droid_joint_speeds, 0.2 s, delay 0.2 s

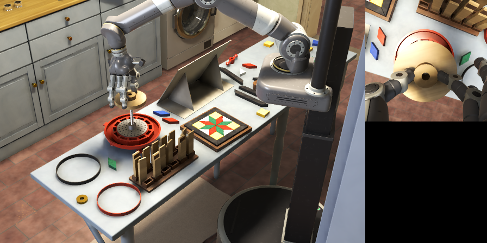R joints -17 53 -7 69 -12 83 -97, 674 175 1023, -20 6 -98, 17 99 2, 39, tips 0 -33 176, 30 95 176, 0 29 178, -30 95 176. Torso joints 875. Base. Camera -11 1821 2147, 22 -78 -58, -96 -27 1

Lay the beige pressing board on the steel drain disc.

[0.02, 0.26, 0.04, -0.02, 0.09, -0.29, 0.10, 0.84, 0.000, 0.000, 0.000, 0.000, 0.000, 0.000, 0.000, 0.000, 0.000, 0.000, 0.000, 0.000, 0.000, 0.000, 0.000, 0.00]
